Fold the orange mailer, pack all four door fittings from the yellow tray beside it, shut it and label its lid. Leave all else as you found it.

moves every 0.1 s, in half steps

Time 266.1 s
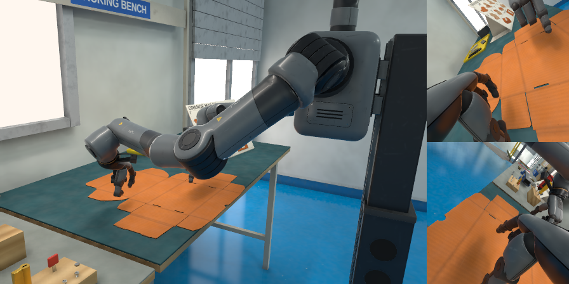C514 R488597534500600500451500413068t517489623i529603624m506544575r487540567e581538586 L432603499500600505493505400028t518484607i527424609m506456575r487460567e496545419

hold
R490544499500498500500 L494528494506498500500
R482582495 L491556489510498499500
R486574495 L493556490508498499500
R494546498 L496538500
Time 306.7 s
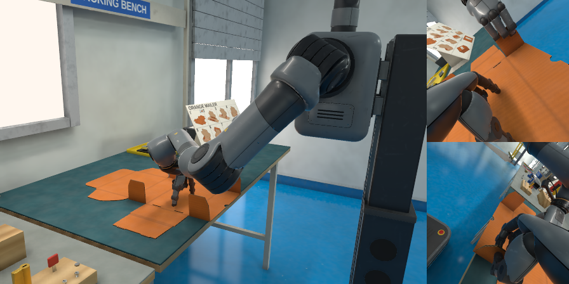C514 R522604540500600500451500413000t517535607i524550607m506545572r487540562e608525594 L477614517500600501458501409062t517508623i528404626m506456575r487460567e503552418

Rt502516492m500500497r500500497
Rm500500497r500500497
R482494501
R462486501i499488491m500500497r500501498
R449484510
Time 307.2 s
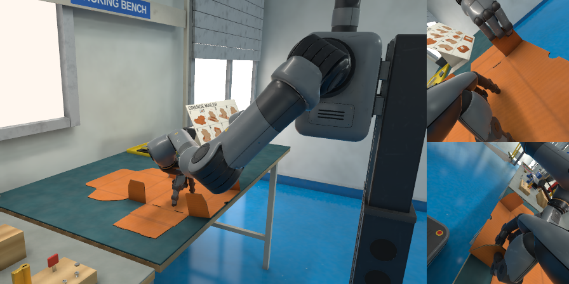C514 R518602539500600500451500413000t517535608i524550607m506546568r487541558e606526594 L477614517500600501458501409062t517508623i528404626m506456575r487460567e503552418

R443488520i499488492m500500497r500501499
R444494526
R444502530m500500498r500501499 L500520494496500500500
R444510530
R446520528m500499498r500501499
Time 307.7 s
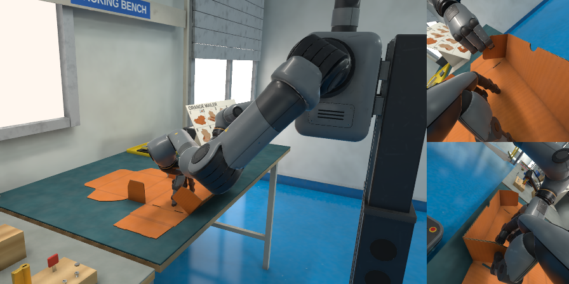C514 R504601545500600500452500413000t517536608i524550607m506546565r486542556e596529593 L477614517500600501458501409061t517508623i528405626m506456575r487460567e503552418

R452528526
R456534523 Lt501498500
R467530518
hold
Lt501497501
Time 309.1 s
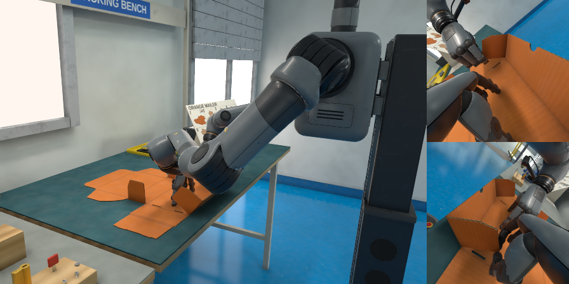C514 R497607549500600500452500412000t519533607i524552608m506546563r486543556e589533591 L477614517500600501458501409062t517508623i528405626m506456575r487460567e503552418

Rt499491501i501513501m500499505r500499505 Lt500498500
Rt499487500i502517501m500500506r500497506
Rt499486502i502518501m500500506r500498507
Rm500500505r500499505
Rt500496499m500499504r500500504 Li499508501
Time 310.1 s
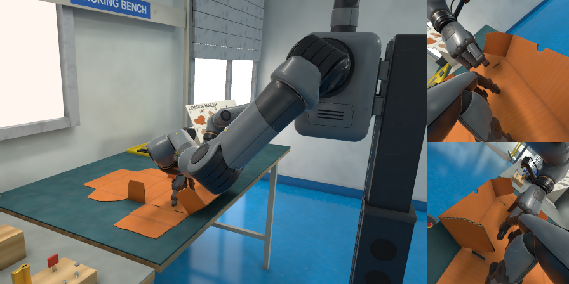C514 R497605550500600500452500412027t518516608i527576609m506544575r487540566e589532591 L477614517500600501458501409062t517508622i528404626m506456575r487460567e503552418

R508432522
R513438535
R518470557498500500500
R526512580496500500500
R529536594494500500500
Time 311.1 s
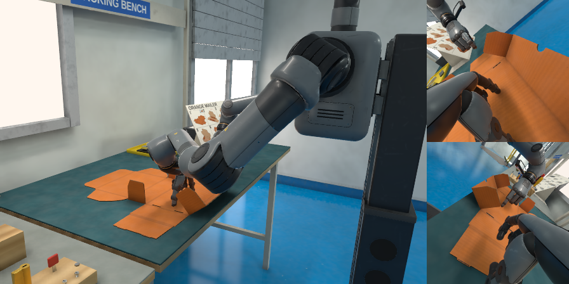C514 R510603585497600495451494413027t518516608i527576609m506544575r487540566e601525595 L477614517500600501458501409062t517508622i528404626m506456575r487460567e503552418

hold
hold
hold
Lt501498500
R496506502
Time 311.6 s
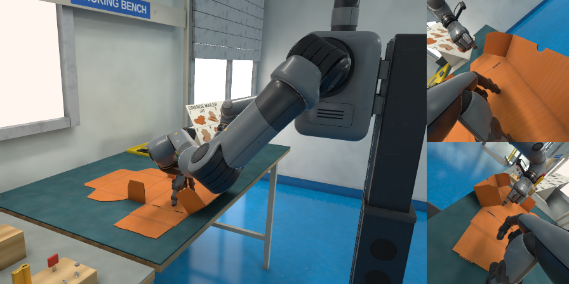C514 R510604587497600496452495413027t518516608i527576609m506544575r487540566e600525595 L477614517500600501458501409062t517508622i528404626m506456575r487460567e503552418

R492530503494498502500
R490554503490498505500
R492550501 Lt501498501
R496534498498498500500
R496526498
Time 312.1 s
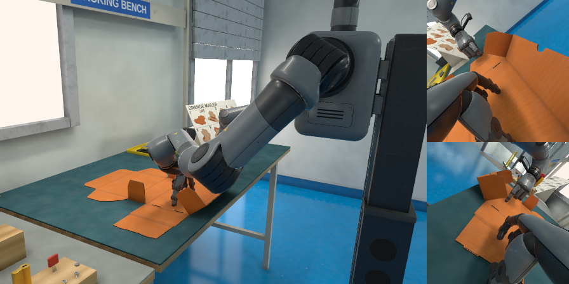C514 R509615586495599490453489412027t518516608i527576609m506544575r487540566e596532592 L477614517501600501458501409062t517508622i528405626m506456575r487460567e503552418

R496524496
R493516492
R493506488
R493504484
R493504484
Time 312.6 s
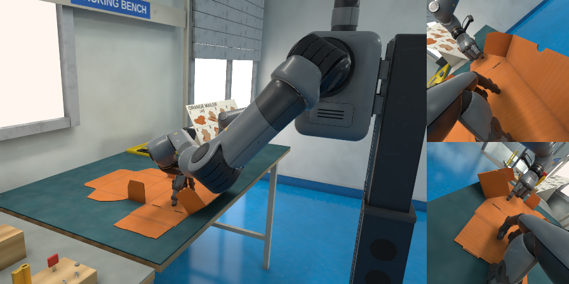C514 R508617585495600492453490412029t517515608i527576609m506544575r487540566e595533591 L477614517500600501458502409062t517508622i528405626m506456575r487460567e503552418

R493506486
R493506488t500503499 Lt500497500
hold
Rt499504499
hold
R495504490494500502500t499505499
R496498494484500507500
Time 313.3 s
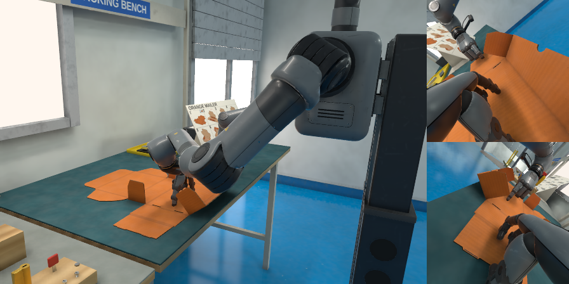C514 R508617585495600492453490412029t517514608i527576609m506544575r487540566e595534591 L477614517500600501458501409061t517508622i528405626m506456575r487460567e503552418

R498490498473500512500t500506499
R496488500469500516500
R496486498469500518500t501506498e491516491
R496486498469500516500t500506498
R496486498469498516500
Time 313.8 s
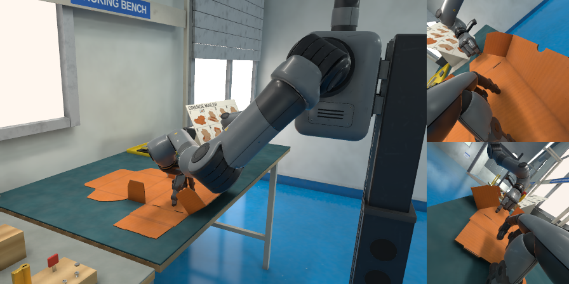C514 R509613585481592466456461419027t517516608i527576609m506544575r487540566e594538588 L477614517500600501458501409061t517508622i528405626m506456575r487460567e503552418

R494488498469498516500
R494486498469500516500
R494482494469500516500t500504499
R491478491471498514500
R491476489475498512500t500503500
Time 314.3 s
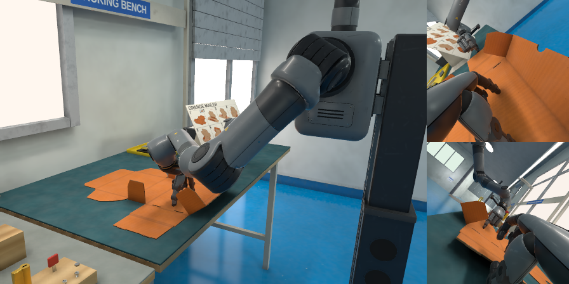C514 R509608585469576443464435433025t517518606i527576609m506544575r487540566e586542584 L477614517500600501458501409061t517508622i528405626m506456575r487460567e503552418

R489478489479500512500
R491488491486500507500
Rt500501501
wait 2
Rt500500501
Rt500500502
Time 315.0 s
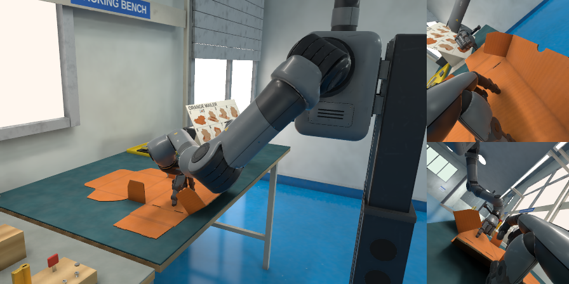C514 R508604585466569436467427440025t517519606i527576609m506544575r487540566e584543583 L477614517500600501458501409061t517508622i528405626m506456575r487460567e503552418

R491500493t500499502
R491492491492500503500
R491484489490500505500
R491482487490500505500
R489480487t500500501
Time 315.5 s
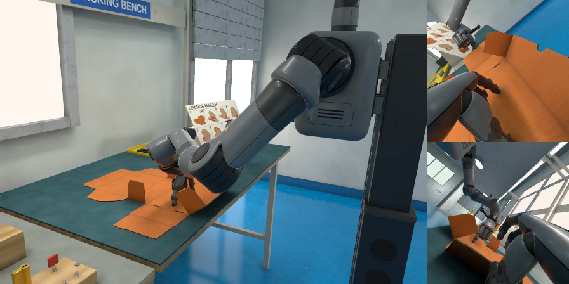C514 R508601584464565433469424443026t518517608i527576609m506544575r487540566e585543583 L477614517500600501458501409061t517508622i528405626m506456575r487460567e503552418

R489478485500500500500
R487476481504500498500t499499501e531492514
R486476477506498498500
R484474475508500495500
R484472471510500493500
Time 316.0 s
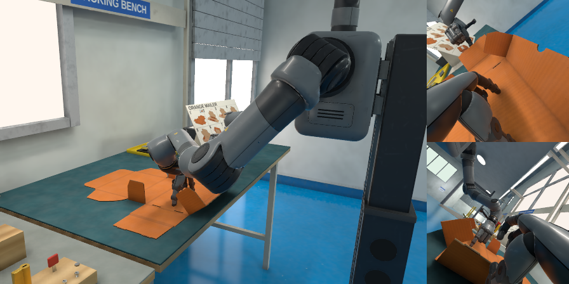C514 R505593578466570437467428439027t517516608i527576609m506544575r487540566e593541586 L477614517500600501458501409061t517507622i528405626m506456575r487460567e503552418

R482470467510500495500
R479468465508500495500
R479468461508500495500
R477470456512500493500e515476515
R474472450515500491500t500501500e505472518
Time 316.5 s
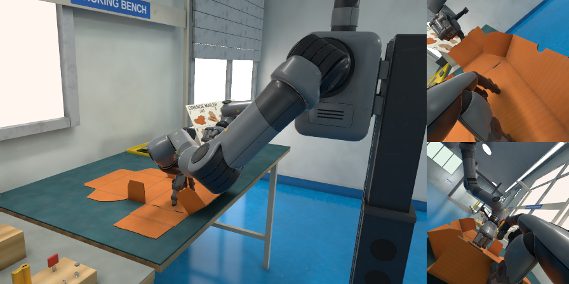C514 R500585568471578445463437431027t517516609i527576609m506544575r487540566e599536590 L477614517500600501458501409061t517507622i528405626m506456575r487460567e503552418

R470478444514500493500e499480512
R467484438512500493500t501501499
R465486436510500495500
R465490438508500497500
R465496438506500496500
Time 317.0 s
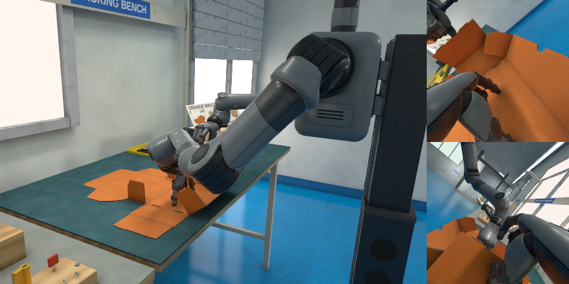C514 R492581551475585453460447425026t517517607i527576609m506544575r487540566e596532592 L477614517500600501458501409061t517507622i528405626m506456575r487460567e503552418

R465502436506500496500e470500498
R465506436506500498500e468500496
R477504458506500498500
R503494508506500498500
R522482551
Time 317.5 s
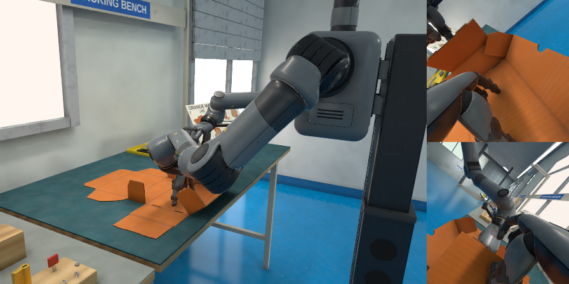C514 R488580544478588458459452422026t518517607i527576609m506544575r487540566e591531592 L477614517500600501458501409061t517507622i528405626m506456575r487460567e503552418

R527470562502502498500t500499500
R518468557506502498500
R495476546516500497500
R472490534526500494500e475466512
R456504525531502492500e457468509
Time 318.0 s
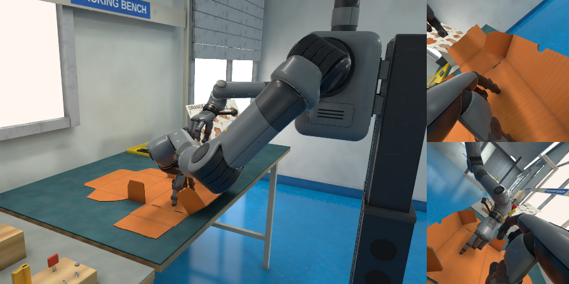C514 R488574557480594471456465417027t518516607i527576609m506544575r487540566e593523595 L477614517500600501458501409061t517507622i528405626m506456575r487460567e503552418

R449512522535502491500
R447516520537502491500
R443524522538504493500
R434540527534504496500
R428556531528502500500
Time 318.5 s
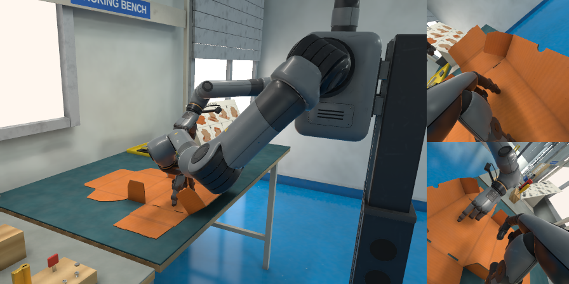C514 R473582564486599503453496412027t518516607i527576609m506544575r487540566e577520593 L477614517500600501458501409061t517507622i528405626m506456575r487460567e503552418

R430572533519500507500
R444570528511500509500
R471542516
hold
hold
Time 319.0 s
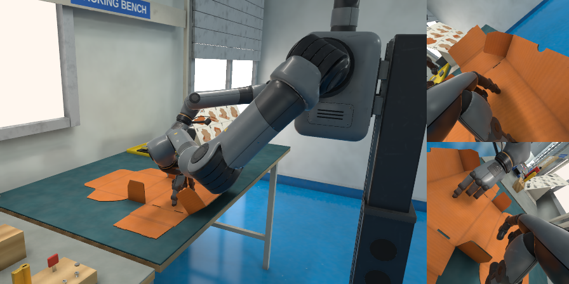C514 R463592569482598510453501412027t518516607i527576609m506544575r487540566e567526587 L477614517500600501458501409061t517507622i528405626m506456575r487460567e503552418

hold
hold
hold
hold
R498502500
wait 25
R498524500t500505500i500495500
R498546498t500511500i499490500e495512490
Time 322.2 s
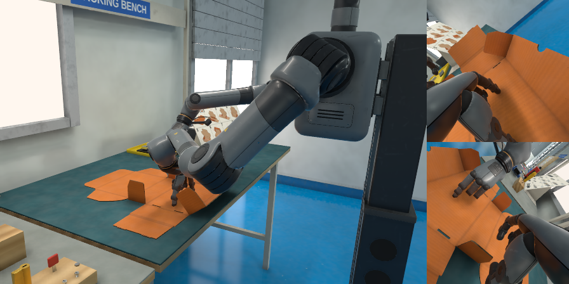C514 R463594569482598510453500412026t518517607i527574609m506544575r487540566e567527587 L477614517500600501458501409061t517507622i528405626m506456575r487460567e503552418

R500556496t500503500i500498500
R498548496t500506499i499495498m500500498r500500498
R500532498t500499500i500496500m500500501r500500501
R498510502500500502500t500501500m500500501r500500501
Rt500501501i500498501
